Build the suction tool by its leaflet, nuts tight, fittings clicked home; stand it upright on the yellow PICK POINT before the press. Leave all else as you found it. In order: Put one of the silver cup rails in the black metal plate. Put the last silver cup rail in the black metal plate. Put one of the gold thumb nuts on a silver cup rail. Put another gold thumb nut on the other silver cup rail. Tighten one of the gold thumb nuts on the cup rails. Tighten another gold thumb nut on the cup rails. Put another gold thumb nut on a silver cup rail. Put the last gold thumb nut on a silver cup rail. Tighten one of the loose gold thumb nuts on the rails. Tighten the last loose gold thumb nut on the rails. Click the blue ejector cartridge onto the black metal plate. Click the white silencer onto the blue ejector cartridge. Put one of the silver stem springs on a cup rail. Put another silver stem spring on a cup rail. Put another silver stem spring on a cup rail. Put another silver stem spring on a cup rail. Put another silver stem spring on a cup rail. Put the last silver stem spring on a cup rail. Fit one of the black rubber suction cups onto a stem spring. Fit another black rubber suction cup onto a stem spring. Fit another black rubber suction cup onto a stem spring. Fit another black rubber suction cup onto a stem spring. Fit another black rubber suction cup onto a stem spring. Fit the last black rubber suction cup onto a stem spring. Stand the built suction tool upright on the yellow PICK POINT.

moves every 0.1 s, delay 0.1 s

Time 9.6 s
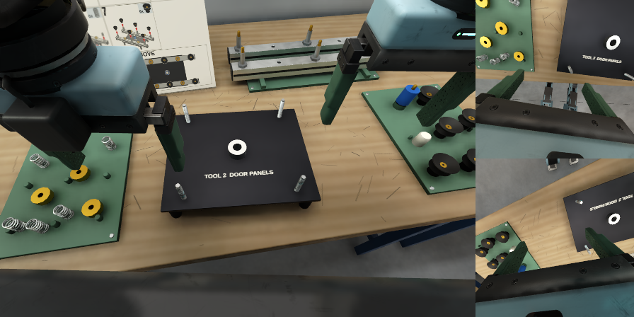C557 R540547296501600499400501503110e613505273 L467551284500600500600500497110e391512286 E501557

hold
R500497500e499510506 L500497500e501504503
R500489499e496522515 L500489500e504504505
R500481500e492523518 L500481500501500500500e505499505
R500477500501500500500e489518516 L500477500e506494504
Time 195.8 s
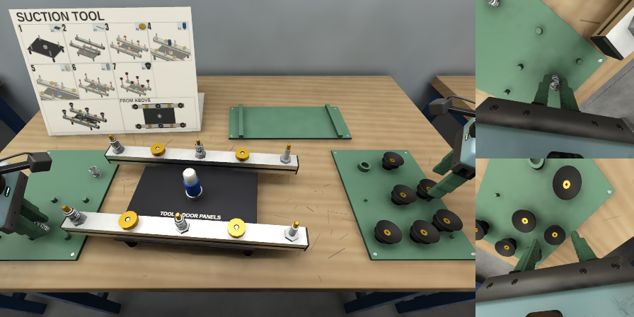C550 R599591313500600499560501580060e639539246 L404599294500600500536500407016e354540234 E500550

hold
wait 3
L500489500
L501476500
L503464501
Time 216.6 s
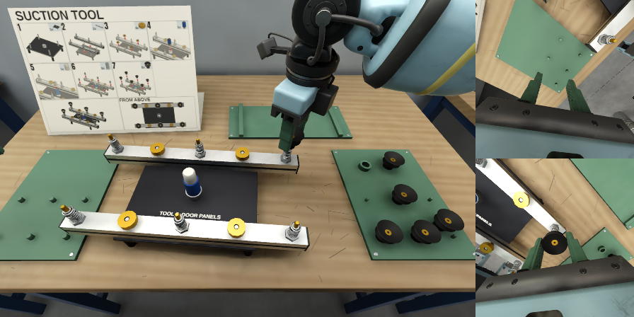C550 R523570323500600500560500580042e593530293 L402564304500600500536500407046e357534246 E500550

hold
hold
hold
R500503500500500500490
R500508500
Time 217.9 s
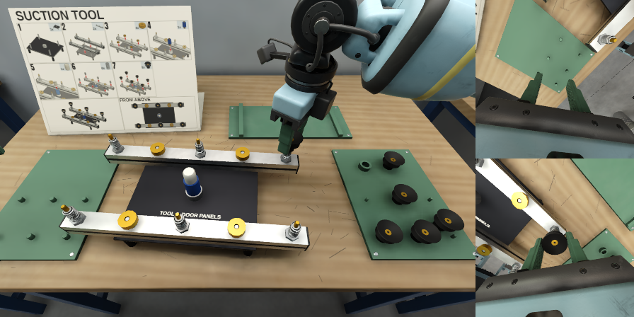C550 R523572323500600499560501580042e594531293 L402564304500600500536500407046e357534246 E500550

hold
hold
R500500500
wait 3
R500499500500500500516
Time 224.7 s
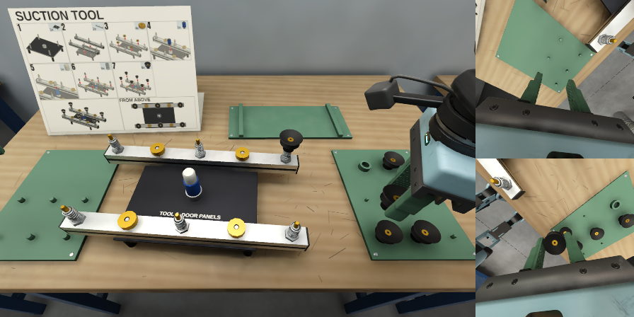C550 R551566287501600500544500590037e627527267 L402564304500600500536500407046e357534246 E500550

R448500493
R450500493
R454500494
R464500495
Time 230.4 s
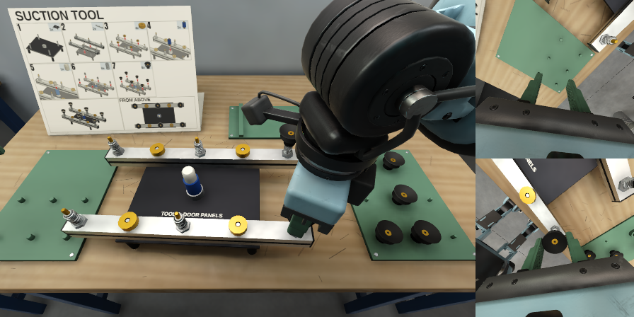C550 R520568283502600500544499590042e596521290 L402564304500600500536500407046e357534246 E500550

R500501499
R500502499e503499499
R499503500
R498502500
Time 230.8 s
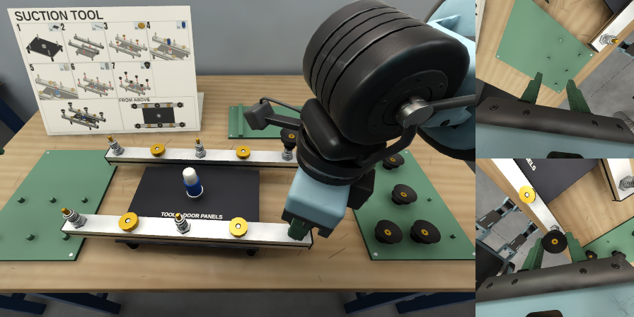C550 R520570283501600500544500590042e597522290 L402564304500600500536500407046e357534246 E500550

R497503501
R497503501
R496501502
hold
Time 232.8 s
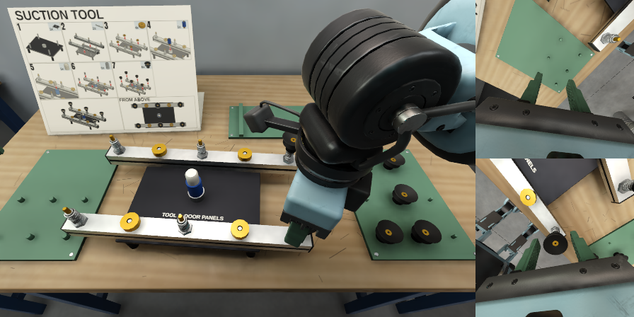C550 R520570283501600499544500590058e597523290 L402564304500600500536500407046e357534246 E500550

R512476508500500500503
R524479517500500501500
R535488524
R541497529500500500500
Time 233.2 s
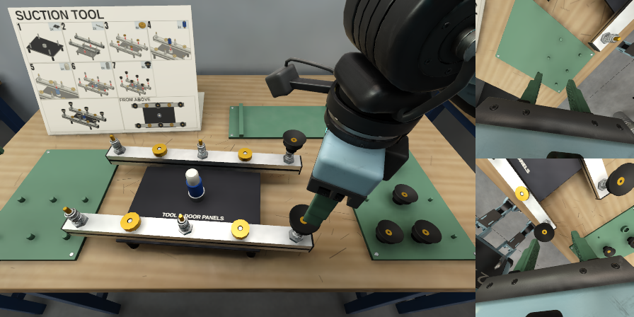C550 R527561288500600500544500590061e602520287 L402564304500600500536500407046e357534246 E500550

R542500530
R542500530e527506479
R542500530
R542500530
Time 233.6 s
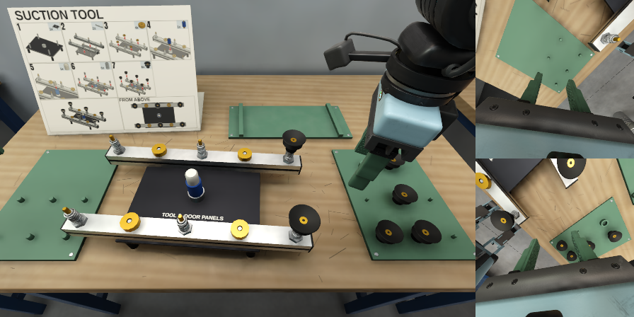C550 R545561301500600499544501590061e616524278 L402564304500600500536500407046e357534246 E500550

R543501530
R543500530
R542500530
R542500530
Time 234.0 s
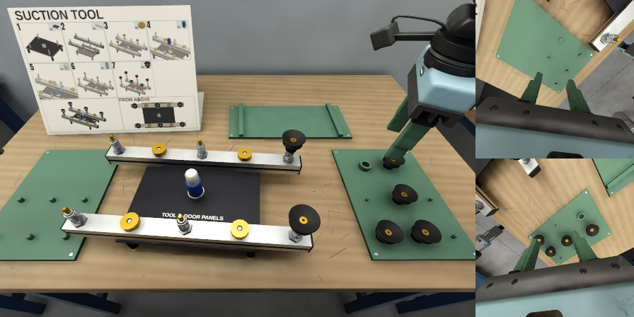C550 R564561314499600499544501590061e624527270 L402564304500600500536500407046e357534246 E500550

R542500530
R542502530e505500494
R539508528
R533517524
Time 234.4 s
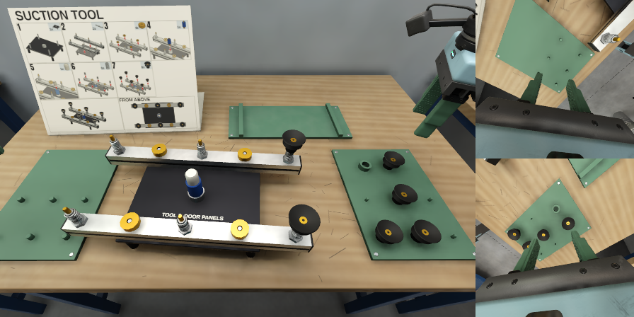C550 R582562327499600499544501590061e627529267 L402564304500600500536500407046e357534246 E500550

R518534514
R505546505
R500549501
R499544500
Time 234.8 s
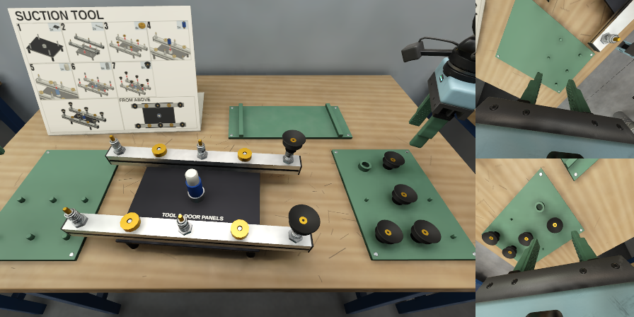C550 R588580332499600499544501590061e628536266 L402564304500600500536500407046e357534246 E500550

R499533500
R499522500
R500510500
hold
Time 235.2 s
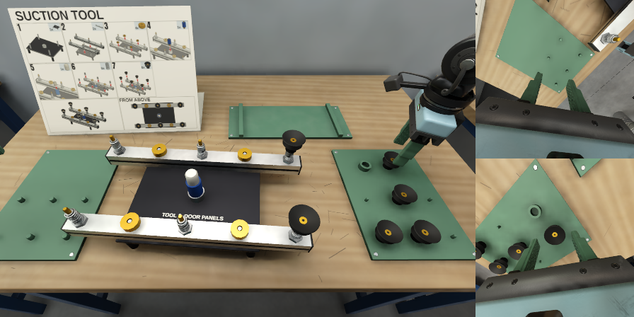C550 R588590332499600499544501590061e629540265 L402564304500600500536500407046e357534246 E500550

R500500500
hold
R500502500
R500509499
R500516499
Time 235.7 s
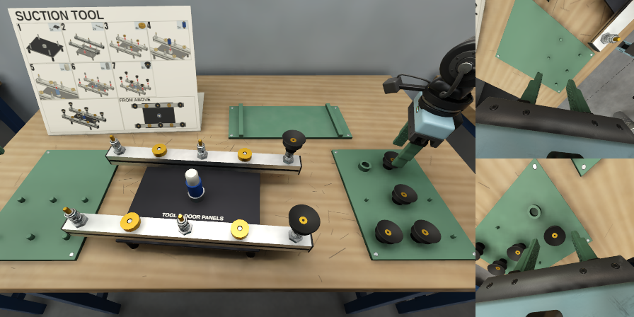C550 R588591332499600500544501590061e629540265 L402564304500600500536500407046e357534246 E500550

R500518500
R500516500e500502500
R500509500
hold
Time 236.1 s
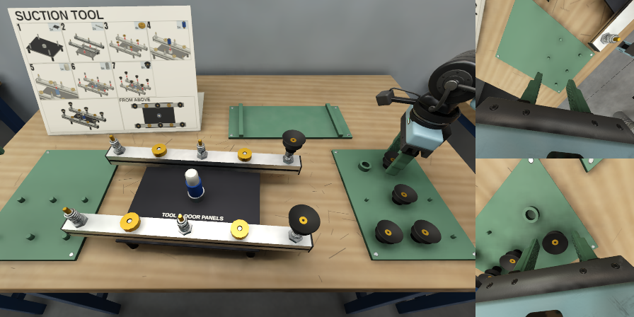C550 R588598332499600499544501590061e629542265 L402564304500600500536500407046e357534246 E500550

hold
R500500500500500500475
hold
hold
hold
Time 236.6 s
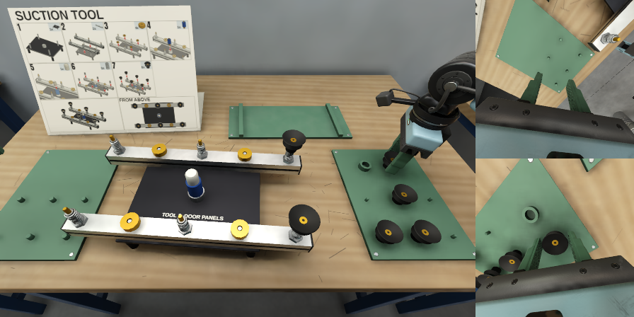C550 R588598332499600499544501590043e629542265 L402564304500600500536500407046e357534246 E500550

hold
hold
hold
R500498500
R500489500
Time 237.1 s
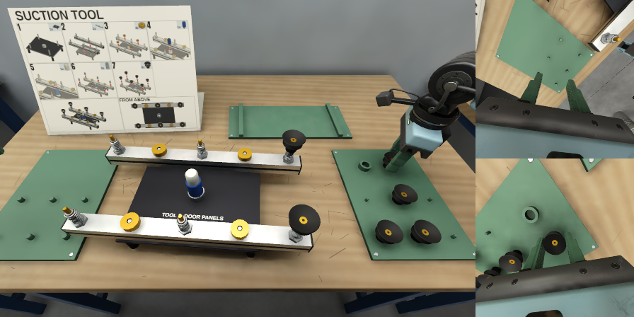C550 R588598332499600499544501590037e629542265 L402564304500600500536500407046e357534246 E500550

R500477500
R499464500
R496454500
R490450500
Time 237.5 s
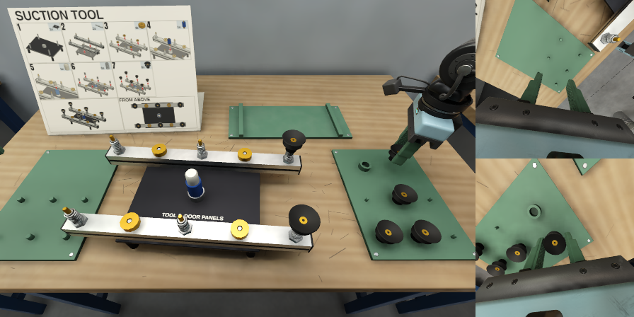C550 R588586332499600500544501590037e628537266 L402564304500600500536500407046e357534246 E500550

R482451499
R471457499e487480514
R461466498
R453476497
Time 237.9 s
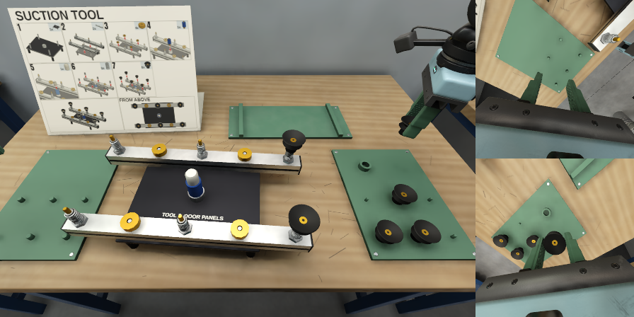C550 R581569332499600500544501590037e625531270 L402564304500600500536500407046e357534246 E500550

R449487497
R447494498
R446498497500500500500
R446500497e468493523
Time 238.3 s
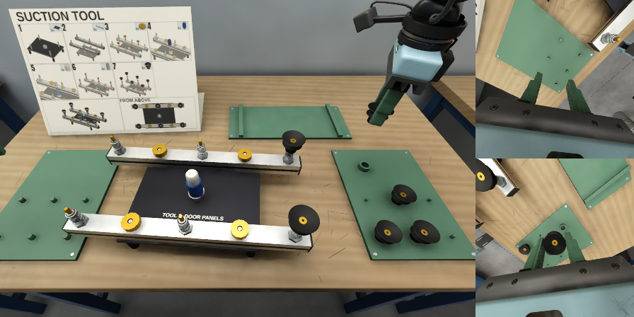C550 R556562330500600499544501590037e612527282 L402565305500600500536500407046e357534246 E500550

R445500497
R446500497
R446500497
R446500498
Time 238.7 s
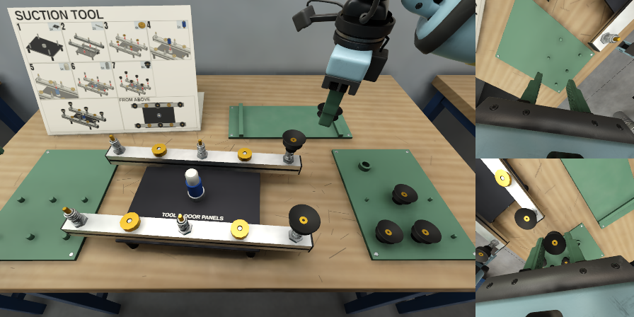C550 R533561328500600499544501590037e596524291 L402564304500600500536500407046e357534246 E500550

R446500498
R446500497
R446501497
R446501497
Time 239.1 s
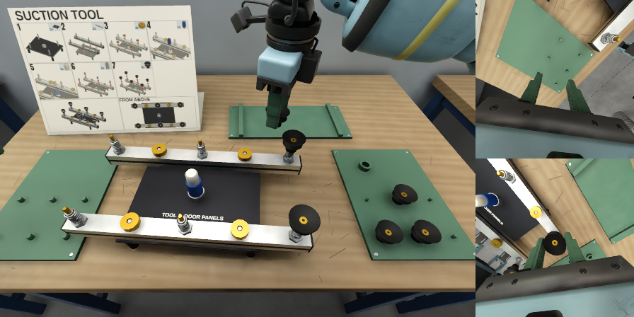C550 R512561327500600499544501590037e581523296 L402564304500600500536500407046e357534246 E500550

R447502497e452495505
R449504498e453496502
R453507498e456500500
R466510498e469503499
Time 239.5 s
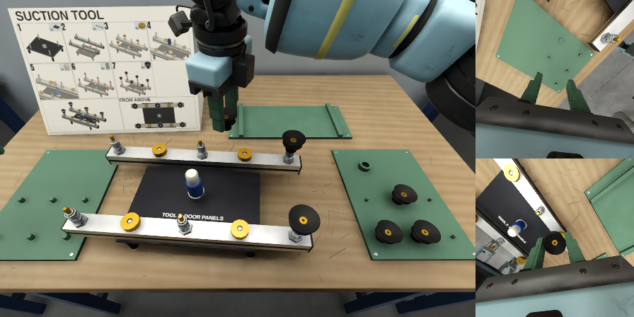C550 R487563326500600499544501590037e556522298 L402564304500600500536500407046e357534246 E500550

R480511499
R492507500
hold
hold
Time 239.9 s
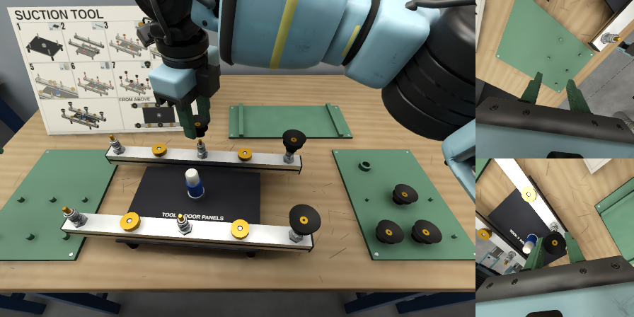C550 R479566325500600499544501590037e551523298 L402564304500600500536500407046e357534246 E500550

hold
R500505499
R500509498
R500509499
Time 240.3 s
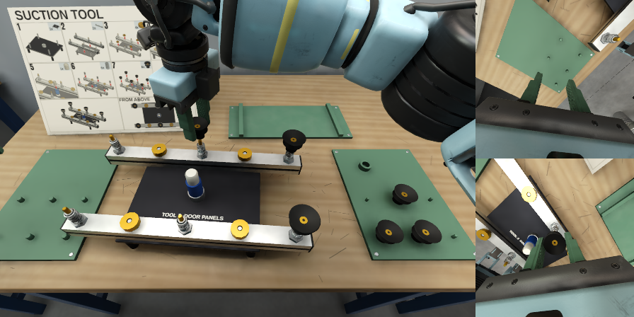C550 R479567325500600499544501590037e551523298 L402564304500600500536500407046e357534246 E500550

R500507500500500500504
R500505500
R500504500
R500503500
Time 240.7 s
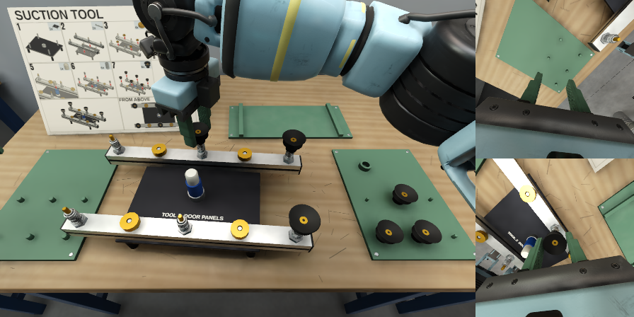C550 R479570325500600499544501590041e552525298 L402564304500600500536500407046e357534246 E500550

R500504500
R500504500500500500497
R500504500500500500508
hold
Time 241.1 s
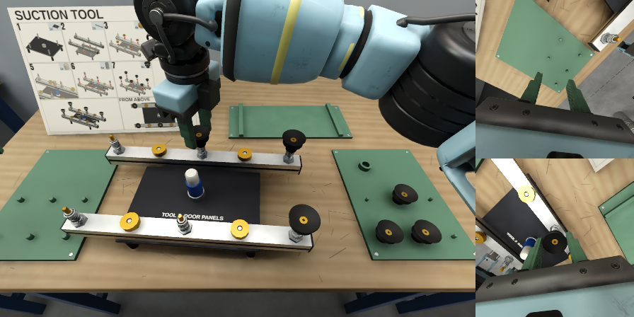C550 R479571325500600499544501590042e552526298 L402564304500600500536500407046e357534246 E500550

hold
hold
hold
R500503500500500499490
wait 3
R500505500
R500509500
R500511500
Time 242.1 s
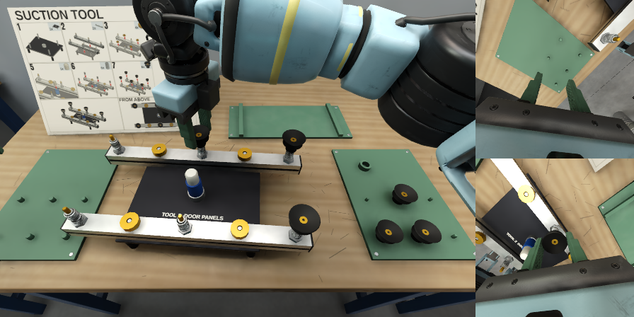C550 R479571325500600500544500590042e551526298 L402564304500600500536500407046e357534246 E500550

R500511500499500500500
R500508500
R500504499
R500501499
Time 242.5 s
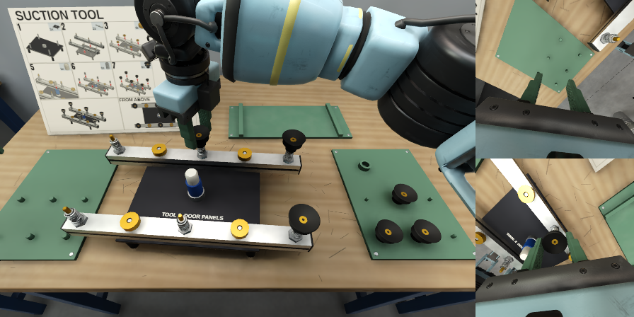C550 R479572325500600499544501590042e551526298 L402564304500600500536500407046e357534246 E500550

R500499499
R500498499
hold
hold
R500500500500500500500
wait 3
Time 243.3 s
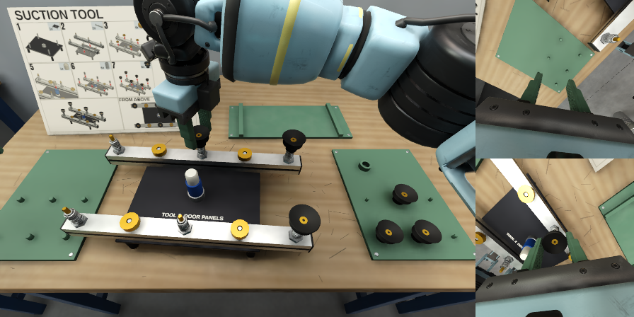C550 R479571325500600499544501590042e551526298 L402564304500600500536500407046e357534246 E500550

R500499500500500500516
hold
R500499500
hold
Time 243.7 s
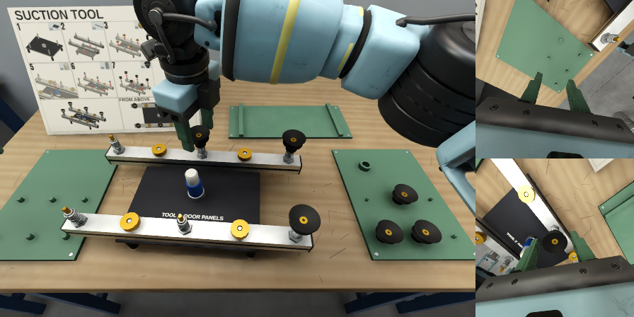C550 R479571325500600499544501590058e551526298 L402564304500600500536500407046e357534246 E500550

R500496500
R500486500
R505478499
R518477497500500500503
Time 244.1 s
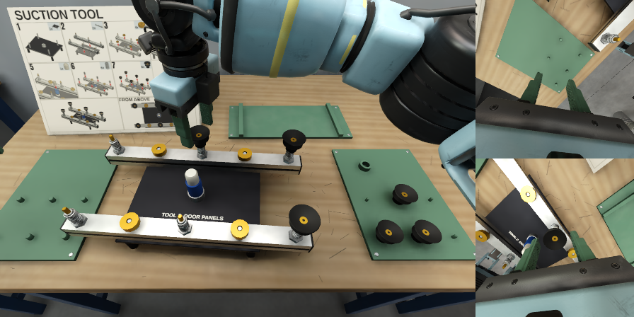C550 R479567325500600499544501590058e551524298 L402564304500600500536500407046e357534246 E500550

R532481495
R544490493
R549498492
R551500491
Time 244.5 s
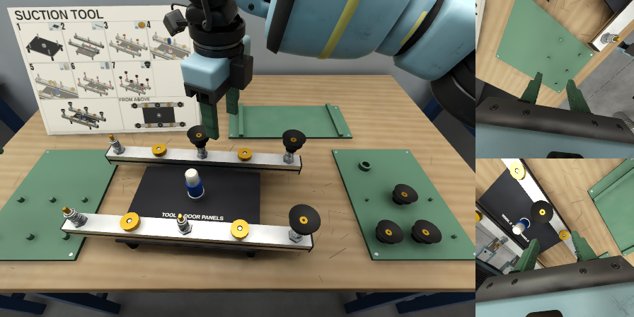C550 R494561323500600500544500590061e564521298 L402564304500600500536500407046e357534246 E500550

R551500491
R551500492
R552501492e548493483
R551500492e549491479
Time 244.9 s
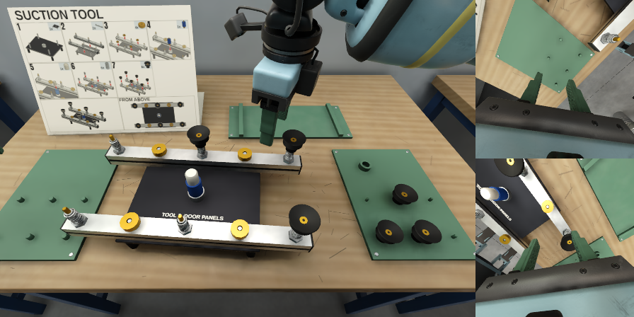C550 R516561319500600500544500590061e585523295 L402564304500600500536500407046e357534246 E500550

R551499491e546499478
R551501491e543505477
R551500492e540504475
R551499492
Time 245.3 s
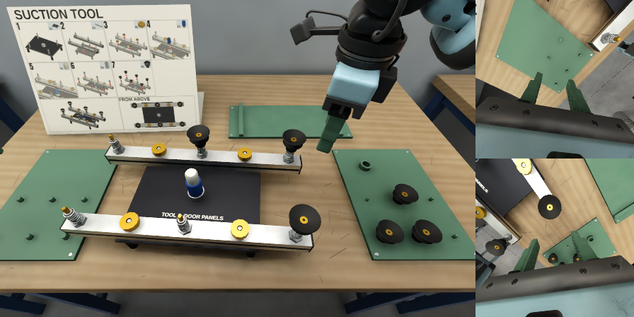C550 R538560316500600500544500590061e606521285 L402564304500600500536500407046e357534246 E500550

R551500491
R551501491
R551500492
R551500492
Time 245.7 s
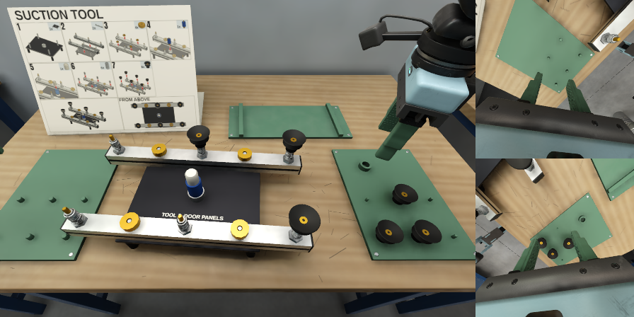C550 R560561312500600500544500590061e622525272 L402564304500600500536500407046e357534246 E500550

R549503492
R546510492
R536521494
R519536498e511511482
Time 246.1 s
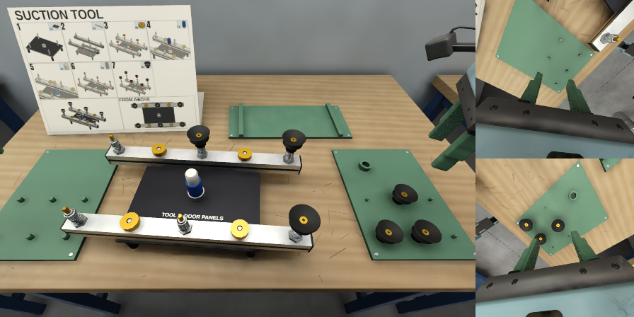C550 R581564309500600500544500590061e633529257 L402564304500600500536500407046e357534246 E500550

R505546500e506511490
R500548500
R500542500
R500531500
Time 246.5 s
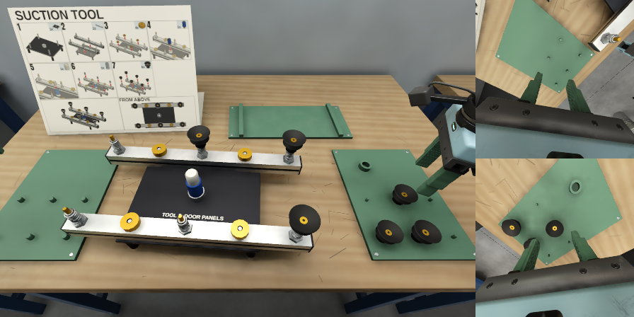C550 R584585309500600499544501590061e637536252 L402564304500600500536500407046e357534246 E500550

R500519500
hold
R500502500
hold
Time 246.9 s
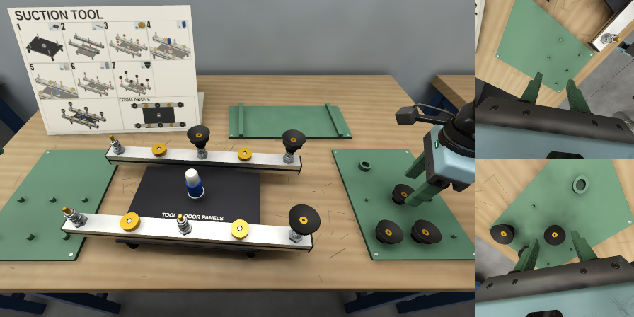C550 R584590309500600500545501590061e637538251 L402564304500600500536500407046e357534246 E500550

hold
R500508500
R499516500
R499519500
R500516500
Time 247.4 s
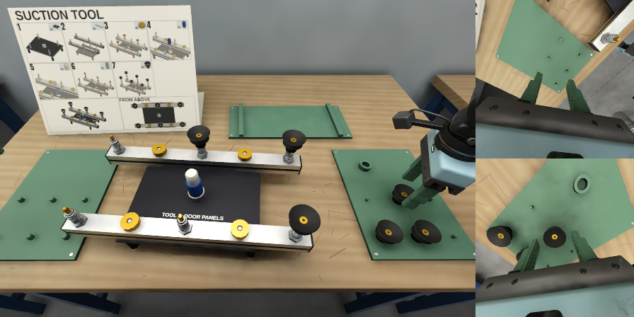C550 R584593309500600500545501589061e637539251 L402564304500600500536500407046e357534246 E500550

R500510500
hold
hold
R500499500500500500475
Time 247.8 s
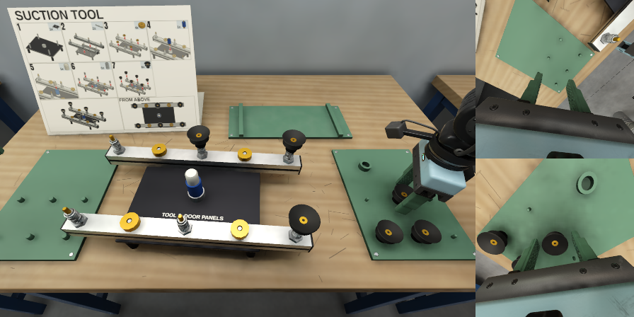C550 R584598309500600499545501590061e637540252 L402564304500600500536500407046e357534246 E500550

hold
hold
hold
hold
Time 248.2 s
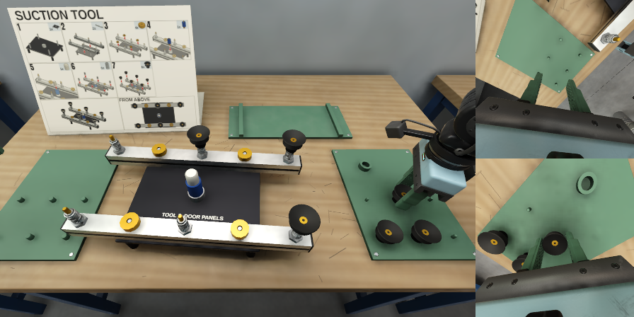C550 R584598309500600499545501590040e637540252 L402564304500600500536500407046e357534246 E500550

hold
hold
hold
R500489500
R500476500
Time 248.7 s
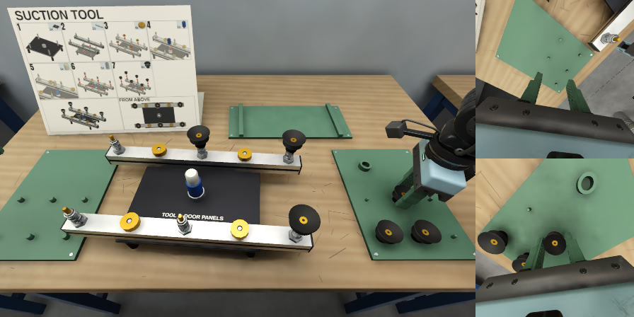C550 R584598309500600499545501590037e637540252 L402564304500600500536500407046e357534246 E500550

R499463500
R497455499
R490451498
R482451496
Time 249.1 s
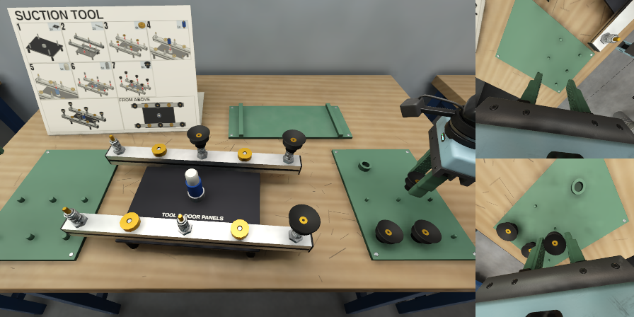C550 R583583308500600500544500590037e637536252 L402564304500600500536500407046e357534246 E500550

R471458494
R462466492e484482525
R454477490e479482528 Le499498499
R449487490
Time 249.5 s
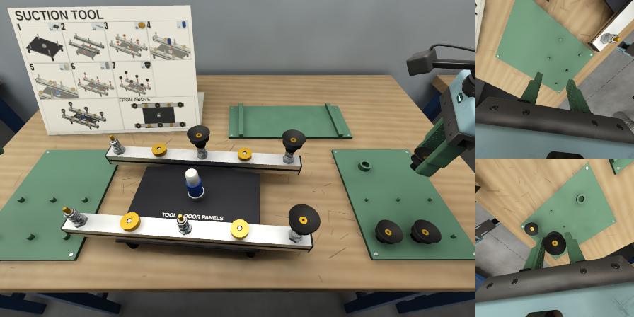C550 R571565306500600500544500590037e632530260 L402564304500600500536500407046e357534246 E500550

R448495489
R447497489
R446500488e466489531
R446500488e461487530
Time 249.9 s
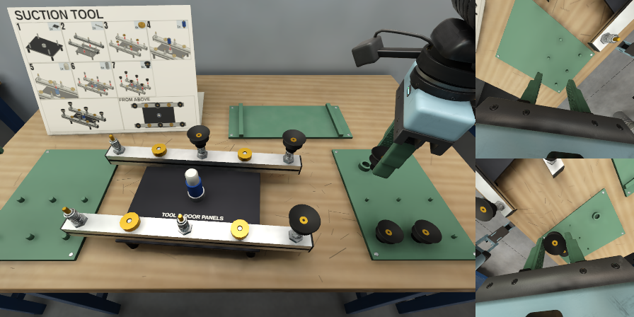C550 R549561301501600500544500590037e620525274 L402564304500600500536500407046e357534246 E500550

R447500489
R447500489
R447500489
R447500489
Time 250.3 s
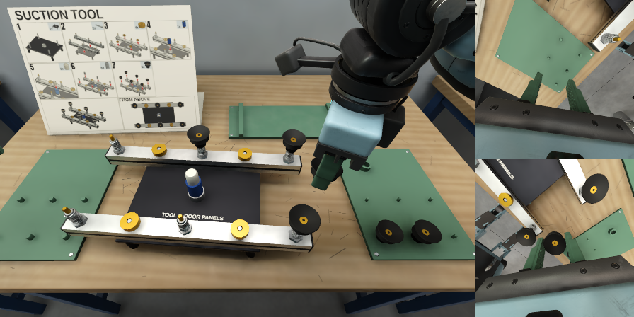C550 R526561296501600500544500590037e602520287 L402564304500600500536500407046e357534246 E500550

R447501489e450489516
R447501489e448491513
R447501489e448493510
R447502489
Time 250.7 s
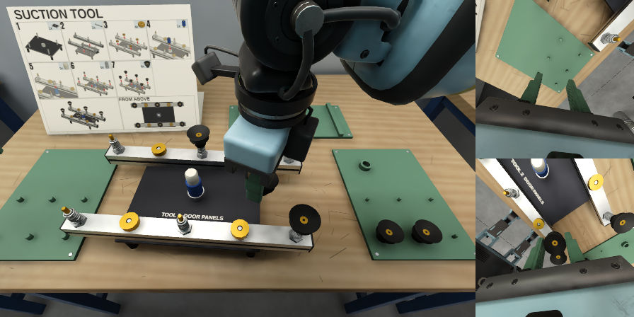C550 R503561291501600499544500590037e580516294 L402564304500600500536500407046e357534246 E500550

R450505489
R455506490
R467510493
R480511496
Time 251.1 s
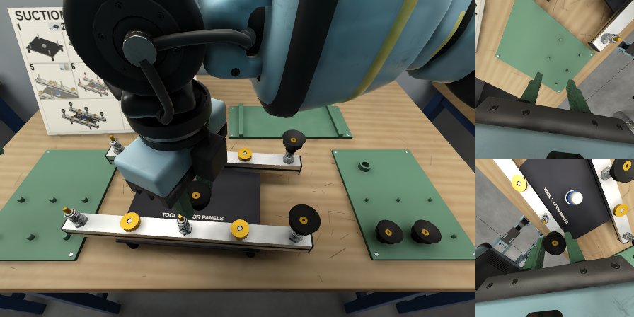C550 R482563286501600499544500590037e558515296 L402564304500600500536500407046e357534246 E500550

R492508499
hold
R500500500
hold
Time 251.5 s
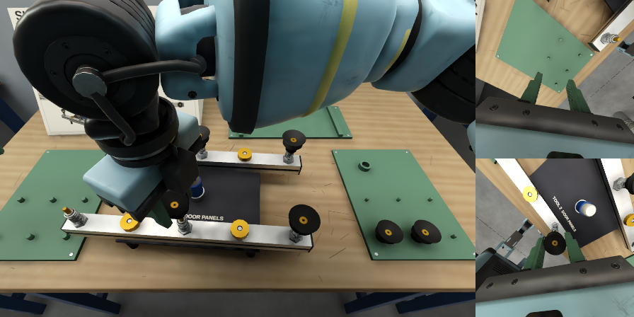C550 R476566285500600499544500590037e553517297 L402564304500600500536500407046e357534246 E500550

R500500500
R500504501
R500508501
R500509500
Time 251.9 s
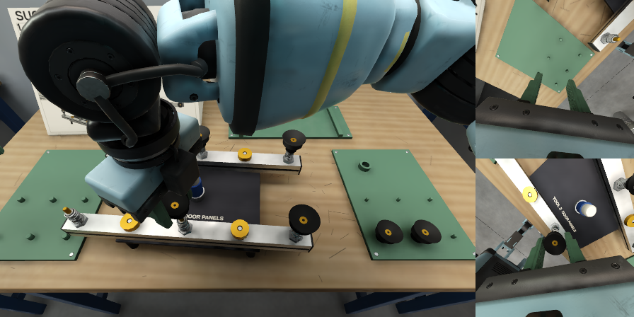C550 R476568285500600499544500590037e553518297 L402564304500600500536500407046e357534246 E500550

R501507500500500500503
R501505500
R500503500
R500503500
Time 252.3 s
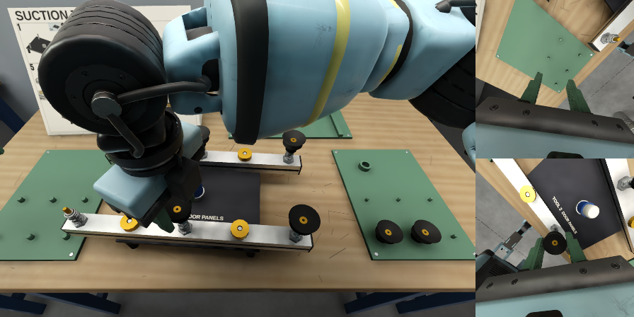C550 R476570285500600499545500590040e553519297 L402564304500600500536500407046e357534246 E500550

R500504500
R500504500
R500503500
hold
